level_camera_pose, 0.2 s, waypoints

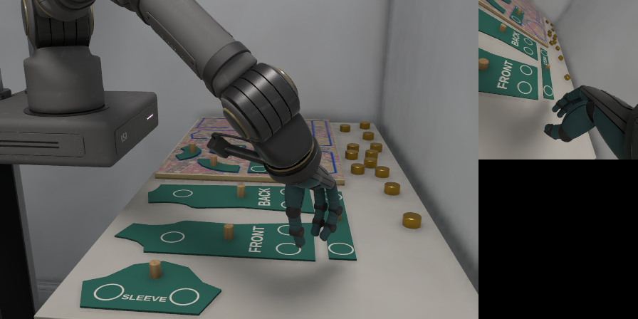R 90 287 576, 0 100 0, 73 0 68, 24, tips 12 21 104, 18 58 105, 3 57 105. Base. Camera 365, 0 31 95, 100 0 0
R522572394500600500573500568024t500500500i500500500m500500500 B500500500

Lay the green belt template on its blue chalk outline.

R523572394500600500572500569024m500499500 B502507500
